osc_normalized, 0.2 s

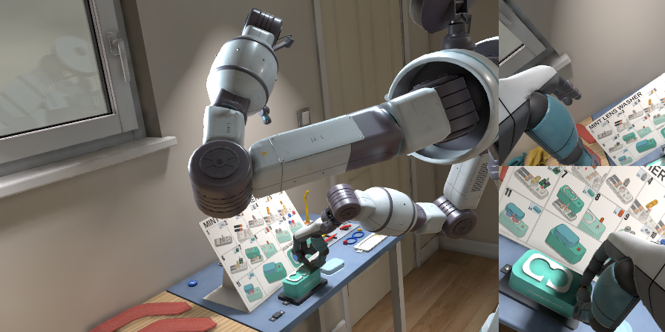R 487 132 64, 4 2 -100, 100 1 4, 0, tips 24 45 133, 27 71 136, 8 55 81. L 536 272 559, 0 0 -100, -100 0 0, 119, tips 22 14 152, 30 -130 154, 6 -130 154. Base. Camera -348 1169 740, 69 -69 -24, -72 -68 -14

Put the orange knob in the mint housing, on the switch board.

[0.006, 0.000, -0.013, 0.000, 0.000, 0.000, 1.00, 0.000, 0.000, 0.000, 0.000, 0.000, 0.000, 0.000, 0.000, 0.000, 0.000, 0.000, 0.000, 0.000, 0.000, 0.000, -1.00, 0.000, 0.000, 0.000, 0.000, 0.000, 0.000, 0.000, 0.000, 0.000, 0.000, 0.000, 0.000]
